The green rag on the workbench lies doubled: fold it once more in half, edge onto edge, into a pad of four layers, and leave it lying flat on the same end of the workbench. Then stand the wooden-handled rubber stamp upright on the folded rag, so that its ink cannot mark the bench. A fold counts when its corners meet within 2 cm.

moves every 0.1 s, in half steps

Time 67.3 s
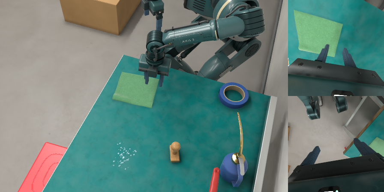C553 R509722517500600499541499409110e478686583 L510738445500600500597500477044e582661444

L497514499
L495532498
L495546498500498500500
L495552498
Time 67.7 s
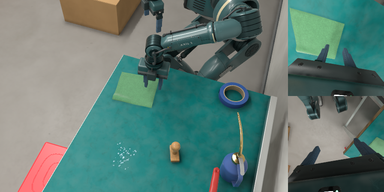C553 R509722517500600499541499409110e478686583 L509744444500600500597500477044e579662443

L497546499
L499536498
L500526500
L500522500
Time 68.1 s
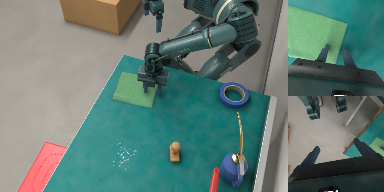C553 R509722517500600499541499409110e478686583 L509752444500600500597500478044e577665442

L500516500
L500516500
hold
hold
L491514504501500497466
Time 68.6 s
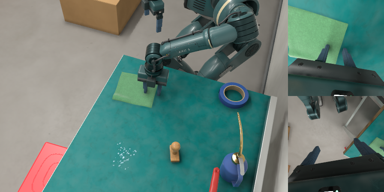C553 R509722517500600499541499409110e478686583 L509752444499600500597501478043e577665442

L481512506
L478510504
L483512505e478512500
L488512503e487516494
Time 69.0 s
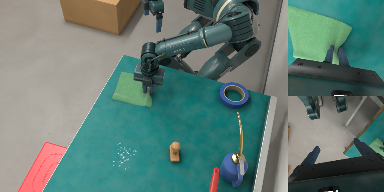C553 R509722517500600499541499409110e478686583 L504752445499600500597501478013e573666442

L494512502e493516492
L498512501e496510495
Le495506498
hold
hold
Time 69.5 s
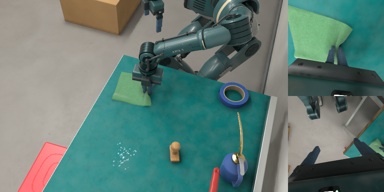C553 R509722517500600499541499409110e478685583 L504752445500600500597500478010e573667442

L494488502500498500500
L486466503
L473450507499498503500
L462448508498498505500
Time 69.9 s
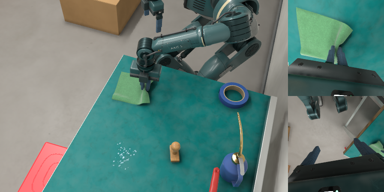C553 R509722517500600499541499409110e478686583 L501746446499600500598501479010e572665443

L452462508498496507500e475502508
L442478512498496507500e465514505
L441502513498496507500
L442520512498498507500
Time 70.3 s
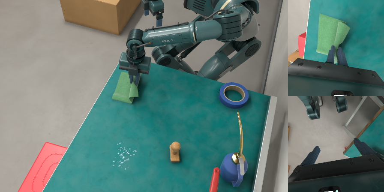C553 R509722517500600499541499409110e478685583 L489741449494600498598505482010e565666445

L452536510500500506500
L466540507500500504500
L482528503
L494510500499500503500
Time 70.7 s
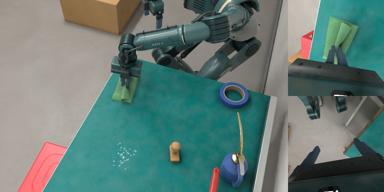C553 R509722517500600499541499409110e478685583 L482748450492600498598508482010e558670447

hold
hold
hold
L500500500500500500535
